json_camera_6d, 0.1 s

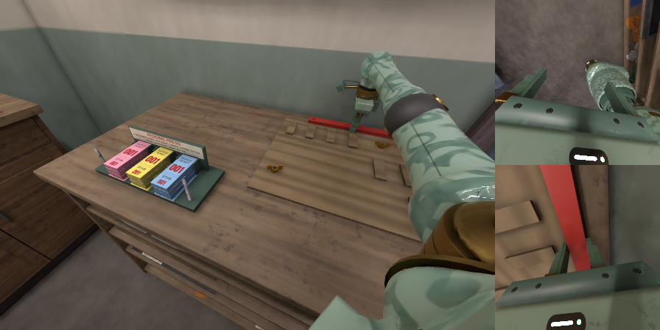R 402 -148 715, 5 69 72, 39 -68 62, 32. L -436 362 86, 0 75 66, 80 -40 45, 110. Base. Head -37 41. Camera 386, 0 -75 -66
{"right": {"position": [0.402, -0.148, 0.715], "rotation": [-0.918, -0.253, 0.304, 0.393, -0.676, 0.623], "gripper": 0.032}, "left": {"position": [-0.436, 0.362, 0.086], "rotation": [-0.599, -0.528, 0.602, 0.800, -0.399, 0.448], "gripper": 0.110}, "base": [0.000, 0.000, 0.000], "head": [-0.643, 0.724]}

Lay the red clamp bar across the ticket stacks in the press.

{"right": {"position": [0.403, -0.147, 0.717], "rotation": [-0.918, -0.256, 0.303, 0.393, -0.681, 0.618], "gripper": 0.000}, "left": {"position": [-0.436, 0.361, 0.086], "rotation": [-0.599, -0.528, 0.602, 0.801, -0.398, 0.448], "gripper": 0.110}, "base": [0.000, 0.000, 0.001], "head": [-0.643, 0.724]}
